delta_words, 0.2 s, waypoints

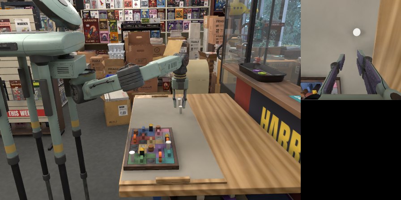R 151 454 1183, 0 100 0, 100 0 0, 34. Base. Camera 550, -1 34 94, 100 2 0

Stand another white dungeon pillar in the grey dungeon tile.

R right 13 down 8 away 52 tipaway 0 B500500500
